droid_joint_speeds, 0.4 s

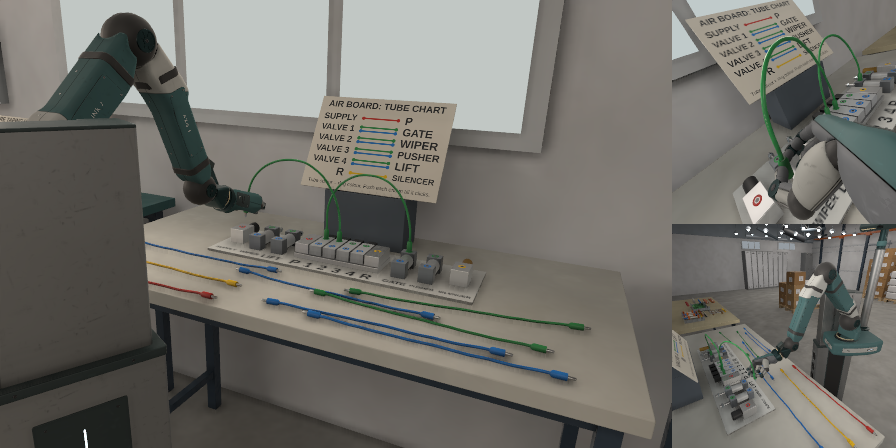R joints 68 34 124 -41 77, 319 -542 127, 79 -38 -48, -49 -87 -11, 0, tips 18 35 105, 18 57 108, 7 44 63. Torso joints 648. Base. Camera -895 118 502, 74 -60 -29, -62 -78 4

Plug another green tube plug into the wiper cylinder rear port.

[0.01, 0.53, -0.70, -0.02, -0.14, 1.00, 0.000, 0.000, 0.000, 0.000, 0.000, 0.000, 0.000, 0.000, 0.000, 0.000, 0.000, 0.000, 0.000]
